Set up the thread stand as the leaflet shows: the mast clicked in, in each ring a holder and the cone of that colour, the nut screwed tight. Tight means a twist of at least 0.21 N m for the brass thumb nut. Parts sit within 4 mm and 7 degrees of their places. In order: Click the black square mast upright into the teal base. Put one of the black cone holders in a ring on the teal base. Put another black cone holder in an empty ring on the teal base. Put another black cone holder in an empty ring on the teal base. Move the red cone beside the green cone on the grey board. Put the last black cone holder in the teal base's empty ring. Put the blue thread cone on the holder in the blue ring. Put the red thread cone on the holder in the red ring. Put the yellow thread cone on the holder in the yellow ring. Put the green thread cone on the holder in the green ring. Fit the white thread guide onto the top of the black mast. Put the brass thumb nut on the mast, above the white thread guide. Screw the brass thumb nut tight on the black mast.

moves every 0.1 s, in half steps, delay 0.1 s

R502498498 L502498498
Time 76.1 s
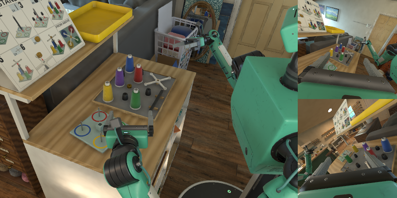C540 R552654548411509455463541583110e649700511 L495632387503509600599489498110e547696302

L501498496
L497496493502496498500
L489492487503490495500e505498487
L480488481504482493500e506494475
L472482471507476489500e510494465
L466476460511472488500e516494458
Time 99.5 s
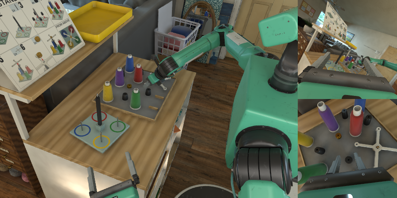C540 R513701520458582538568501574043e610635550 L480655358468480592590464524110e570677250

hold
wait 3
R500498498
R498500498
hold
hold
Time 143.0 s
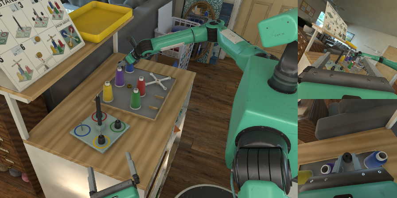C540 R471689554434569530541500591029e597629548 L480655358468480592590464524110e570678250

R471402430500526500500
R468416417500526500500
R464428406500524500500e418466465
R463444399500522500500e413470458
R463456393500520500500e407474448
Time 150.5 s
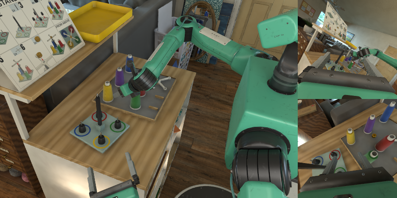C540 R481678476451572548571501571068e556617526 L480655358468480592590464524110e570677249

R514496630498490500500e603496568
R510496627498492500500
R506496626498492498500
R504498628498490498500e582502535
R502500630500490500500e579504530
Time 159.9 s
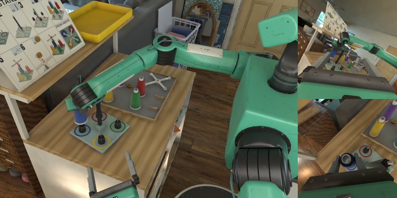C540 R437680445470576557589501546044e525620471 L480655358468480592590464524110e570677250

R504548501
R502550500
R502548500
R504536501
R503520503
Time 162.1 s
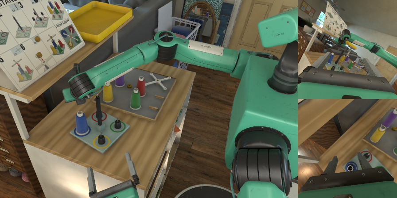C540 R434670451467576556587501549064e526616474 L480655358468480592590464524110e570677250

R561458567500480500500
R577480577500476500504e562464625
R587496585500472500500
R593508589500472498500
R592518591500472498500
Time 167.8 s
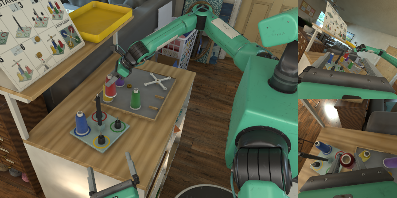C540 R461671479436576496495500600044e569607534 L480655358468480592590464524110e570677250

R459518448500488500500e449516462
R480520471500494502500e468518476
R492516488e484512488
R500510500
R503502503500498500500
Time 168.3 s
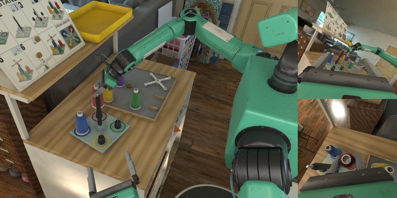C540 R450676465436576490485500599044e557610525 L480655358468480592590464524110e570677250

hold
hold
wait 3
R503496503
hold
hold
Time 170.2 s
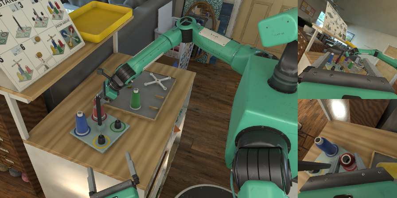C540 R450694466436576490484500599044e555620525 L480655358468480592590464524110e570677250

hold
R502500500
hold
hold
R502500500500500500519
hold
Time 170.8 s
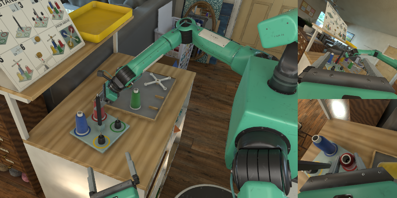C540 R450696466436576490484500599044e555621524 L480655358468480592590464524110e570677249

hold
hold
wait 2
R512488503
R523476505
R541456511500502500500
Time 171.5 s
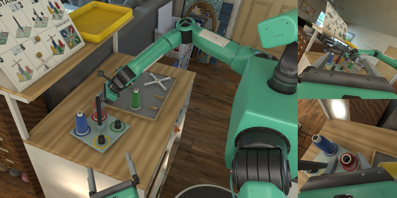C540 R451695466436576490484500599063e555621525 L480655358468480592590464524110e570677249

R551440520500506500500
R550438534500508500500e546462533
R538444552498512500504
R518458574498516500500
R502476591500518498500
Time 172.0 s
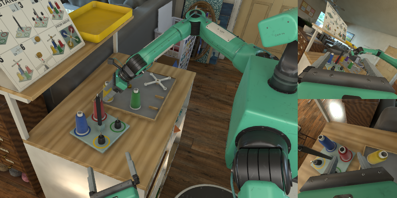C540 R462681473435576494491501600067e567612533 L480654358468480592590464524110e570677250

R485490601500520498500e522496513
R475500603500520500500e511498507
R477510585500516500500
R483516558500512500500
R491516531
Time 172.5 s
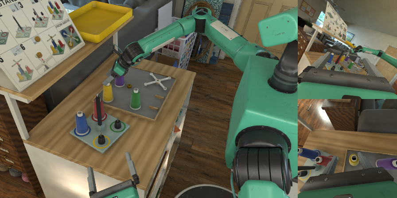C540 R458679499436577504508501600067e573612537 L480655358468480592590464524110e570677250

R495512511
R501506504
hold
hold
hold
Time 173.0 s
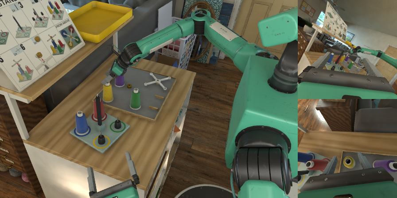C540 R457682503436576506510501599067e573614537 L480655358468480592590464524110e570677250

hold
hold
R500498498
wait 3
R502516498
R502536498
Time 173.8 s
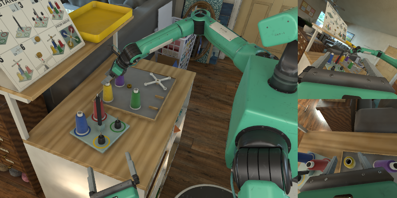C540 R457682503436577506510501599067e573614537 L480655358468480592590464524110e570677250

R502554500502502502500
R502558500e483528492
R502548498500500500500
R502528498
R502510500
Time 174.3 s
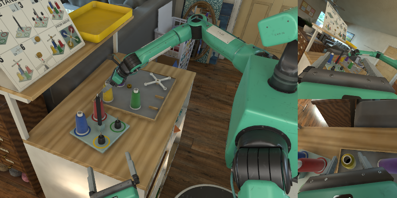C540 R456696503436576507511501599067e570620536 L480655358468480592590464524110e570677250

R504502501
hold
R502498500500500500473
hold
hold
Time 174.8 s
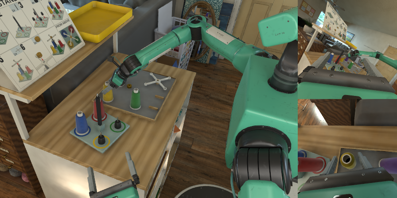C540 R457697503436576507511501599067e570621536 L480655358468480592590464524110e571677250

hold
hold
hold
R504484499500500500494
R506468491500498500500
R515452469500496500500
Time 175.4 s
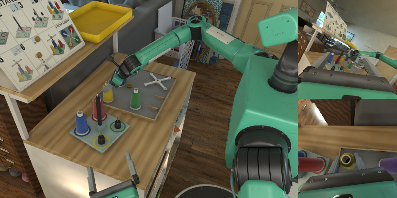C540 R457696502436576507511501599044e570621536 L480655358468480592590464524110e571677250

R527442443500492500500
R538440414500486500500e502468498
R544446395500484500500e494468492
R545452383500482500500e485470486
R542458376500482500500e474476480
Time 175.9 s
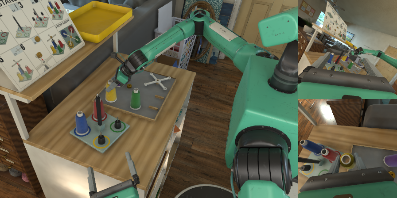C540 R464682484435576501502500600044e571613536 L480655358468480592590464524110e571677250

R536464377500482500500e465480474
R529470373500480500500e453482463
R513476370500478500500e441484452
R498480372498478500500e435488442
R473490383498476500500e433496436
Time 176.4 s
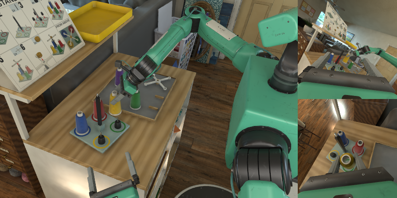C540 R472673450436576489483500599044e560607527 L480655358468480592590464524110e570677250

R453500401500478502500e433506432
R450510429500482502500e447514443
R457516455498486502500e464514459
R474518480e479518477
R491516494500498500500
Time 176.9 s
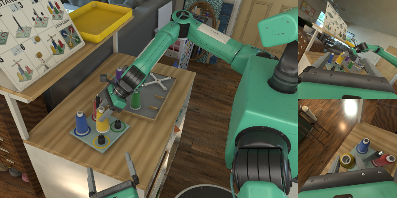C540 R461675426439576477466500594044e545608512 L480655358468480592590464524110e570677250

R500508500
R502502502
hold
hold
hold
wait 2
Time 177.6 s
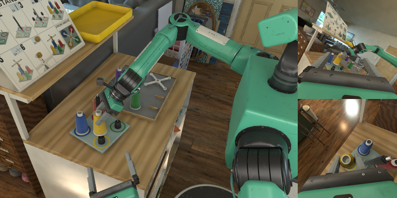C540 R459677425440576477465500594044e544610510 L480655358468480592590464524110e570677250

R503498503
hold
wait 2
R503504503
R503514505498500502500
R503522505
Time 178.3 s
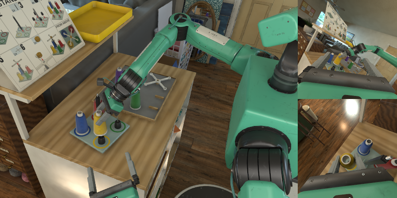C540 R459678425440576477465501594044e544611511 L480655358468480592590464524110e570677250

R503528503
R502538500
R502548500e493528494
R502548500
R504544501
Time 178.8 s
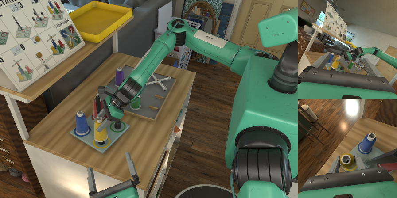C540 R459689425439576476465501594044e543617511 L480655358468480592590464524110e570677250

R504532501
R504518501
R502506500
hold
hold
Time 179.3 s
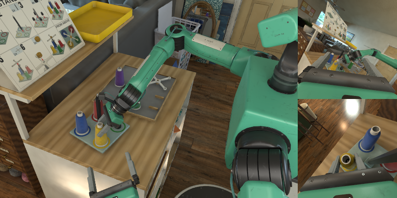C540 R459696425439576476465501594044e542623510 L480655358468480592590464524110e570677250

R504498501500500500520
hold
hold
hold
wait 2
R513490505
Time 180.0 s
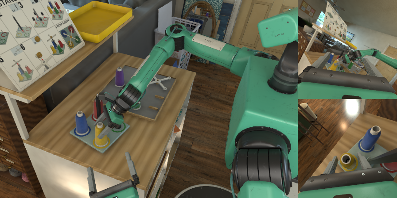C540 R459696425439576476465501594064e542623510 L480655358468480592590464524110e570677250

R528478511
R552462526500502500500e529472535
R570450543500506500500e544462551
R577450567500512500500e561468565
R572458590500518500504e576478572
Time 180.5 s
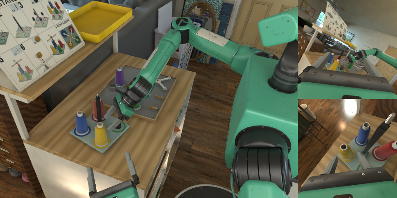C540 R471687432438576478468501595064e549618518 L480654358468480592590464524110e571677250

R563470611500524500500e588484575
R550476622500526500500e593486570
R544482631500528498500e596492565
R542488631500528498500e594496554
R538492630500528498500e597500551
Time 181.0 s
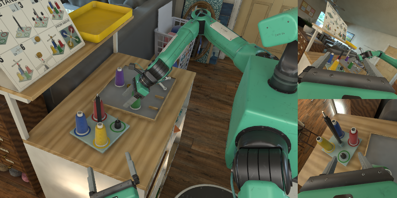C540 R486680464435576493490501600068e573614537 L480654358468480592590464524110e570677250

R534496622500526500500e591504541
R527502598500520500500e571508528
R521510568500514500500e549510517
R512514540500508498500
R504512517502504500500
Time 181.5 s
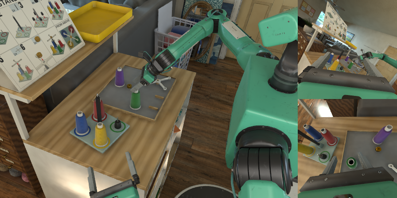C540 R494681490435576505509502600068e595615547 L480655358468480592590464524110e570677250

R503508505502502500500
hold
hold
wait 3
R500498498
hold
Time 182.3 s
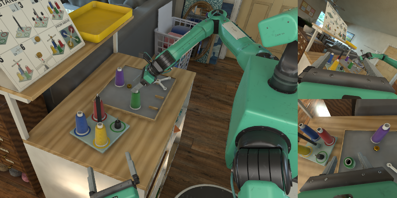C540 R494683491435576506510501599068e596616547 L480655358468480592590464524110e570677250

hold
hold
R502516498
R504534499
R504550501
R504556501e486524497
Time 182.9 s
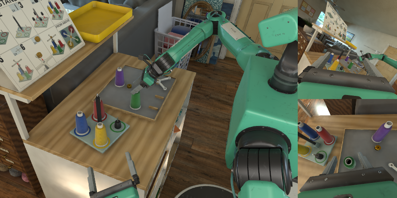C540 R494687491435576506510501599068e595618547 L480655358468480592590464524110e570677250

R504546499
R502528498
R502512500
R502502500
hold
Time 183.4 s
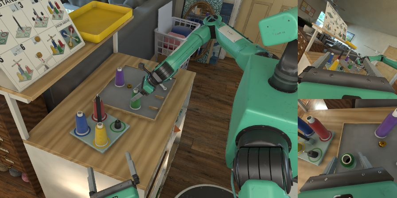C540 R494697491435576506510501599068e593623547 L480655358468480592590464524110e571677250

R502498500500500500473
hold
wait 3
R502498500500500500495
hold
hold
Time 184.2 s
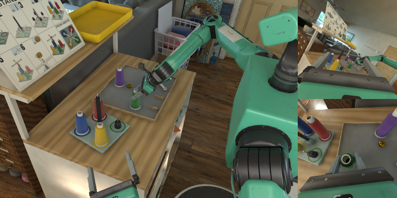C540 R494697491436576506510501599045e593623547 L480655358468480592590464524110e571677250

R500484498500500500504
R499470496
R494456480500496500500
R486446462500490500500e474472488
R472442434502484500500e450464478
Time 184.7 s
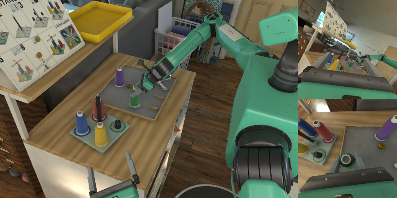C540 R493690488436576505508501600044e593621547 L480655358468480592590464524110e571677250

R461444411502478500500e433464470
R455448400500474500500e424464462
R453452397498474500500e422468456
R458460402500476502500e428474455
R463470412500476502500e434480454
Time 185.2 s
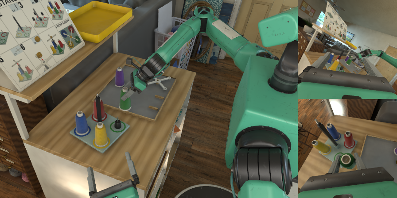C540 R481677463436577491487500599044e575611538 L480655358468480592590464524110e570677250

R474486435500482500500
R483500457500488500500
R493510478
R498512491498498502500
R502508498
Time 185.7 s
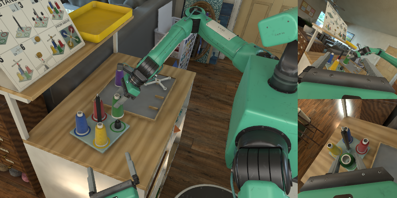C540 R475676450438577484475500597044e563609530 L480655358468480592590464524110e570677250

hold
hold
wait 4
R503498503
hold
hold
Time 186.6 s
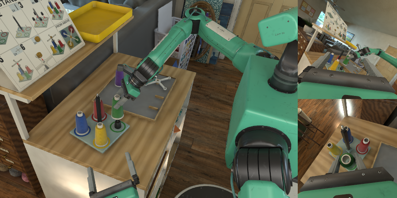C540 R475677450437576483474501597044e563610530 L480655358468480592590464524110e570677250

hold
R502506500
R504514501
R503522503
R502528502e493516496
R502540500e491520496
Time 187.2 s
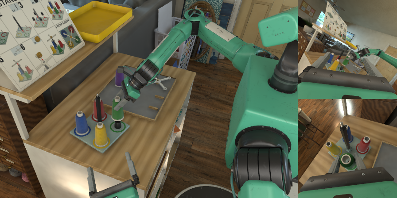C540 R475680450437576483474501597044e563613531 L480655358468480592590464524110e570677250

R504548501e491530496
R504552501e494538499
R502546500e493532496
R502534500
R502518502
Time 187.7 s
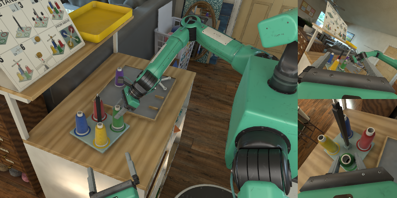C540 R475693450438576483475501597044e561620530 L480655358468480592590463524110e570677250

R503510503
hold
hold
R504500501500500500519
hold
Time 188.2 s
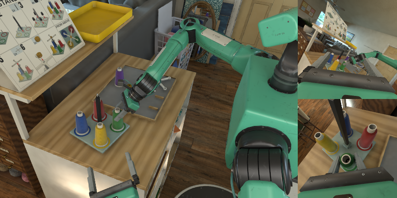C540 R475696450437576483474501597044e561622530 L480655358468480592590464524110e570677250

hold
hold
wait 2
R516494504
R535492510
R561490520500504500500
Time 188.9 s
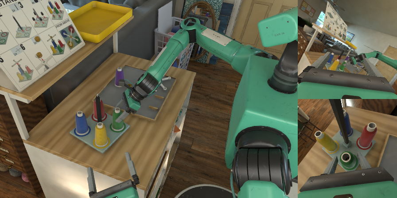C540 R477696450437576483475501597063e562622530 L480655358468480592590464524110e570677250

R583488533500508500500e555496537
R596488555498516498500e576496546
R600490576498528498500e593502552
R593494597498540498500e600510547
R579500612499550496468e599512541
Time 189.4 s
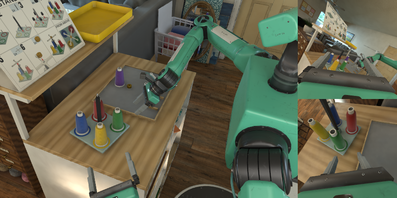C540 R500693465436577493491502600063e580622542 L480655358468480592590464524110e570677250

R566504624499556496500e597510534
R560506626499558496500e592506527
R555508629499558494500e584504519
R553510631499560494500e577502515
R550510632499560496500e572502510
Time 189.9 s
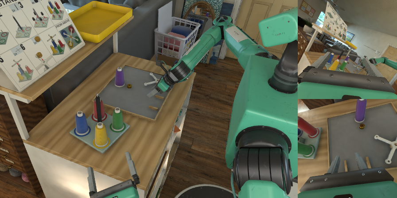C540 R517695498444579523542503591038e606625550 L480654358468480592590464524110e570677250

R550510634499560496500e566502507
R548512626499558496500e553502502
R543514616499554496500
R533516589499542496500
R525518563499530496500
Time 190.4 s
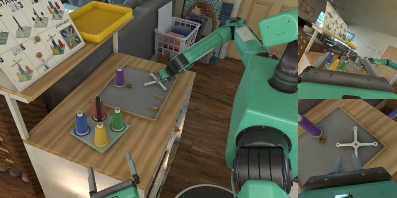C540 R530698532466582546582502557031e624625552 L480654358468480592590464524110e570677250

R515518534500518498500
R509514516
R503508505502502500500
hold
R500498498500500500500
